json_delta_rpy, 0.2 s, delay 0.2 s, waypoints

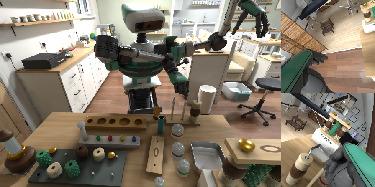R 412 149 160, 36 13 -92, 93 5 37, 0, tips 21 45 81, 16 52 126, 6 43 74, -10 40 66, -23 38 60. L 340 447 432, 0 0 -100, -95 -30 0, 96, tips 15 12 123, 21 -106 124, 4 -106 125, -13 -107 122, -28 -104 102. Base. Camera 949 -157 530, -85 13 -51, 17 99 -2

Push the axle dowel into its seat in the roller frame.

{"right": {"position": {"x": -2.6, "y": 0.6, "z": -19.7}, "rotation": {"roll": -1.0, "pitch": 1.9, "yaw": 0.4}, "thumb": {"thumb_x": -0.1, "thumb_y": -0.1, "thumb_z": -0.1}, "index": {"index_x": 2.4, "index_y": -13.5, "index_z": -5.2}, "middle": {"middle_x": 0.0, "middle_y": 0.0, "middle_z": -0.1}, "ring": {"ring_x": -0.1, "ring_y": -0.6, "ring_z": 0.1}, "little": {"little_x": 0.0, "little_y": 0.0, "little_z": -0.1}}, "left": {"position": {"x": 2.1, "y": 0.0, "z": -0.8}, "rotation": {"roll": -0.3, "pitch": -0.2, "yaw": -0.7}}, "base": {"forward": 0.0, "left": 0.2, "turn_left": 0.0}}
